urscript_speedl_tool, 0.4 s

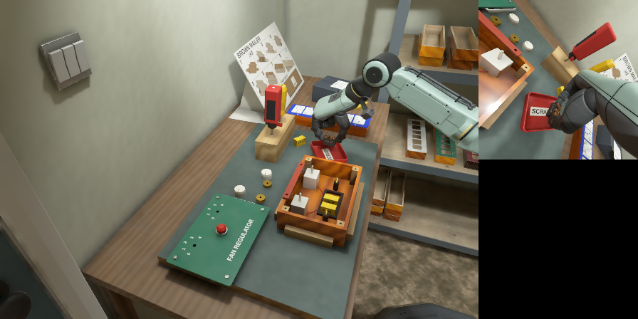R 244 555 836, 16 97 17, -90 7 44, 17, tips 19 30 149, 20 80 150, 8 54 75, -14 51 67. Base. Camera 649, -3 60 80, 100 6 0

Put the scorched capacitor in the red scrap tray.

speedl(in_tool([0.024, 0.007, 0.080, 0.00, 0.00, 0.00]), a=5)
rq_move(251)
set_thumb([0.000, 0.000, 0.000])
set_index([0.000, 0.000, 0.000])
set_middle([0.000, 0.000, 0.000])
set_ring([0.000, 0.000, 0.000])
set_base([0.000, 0.000, 0.000])
